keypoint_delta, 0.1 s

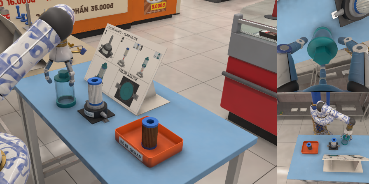R -299 579 1174, 0 100 0, -25 0 -97, 91, tips 0 -54 147, 46 27 147, -46 27 147. Base. Camera 1498, 1 48 88, 100 -2 0

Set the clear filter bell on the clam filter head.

R500502500501500505499501496t500499499i500500500m500500500 B500500500
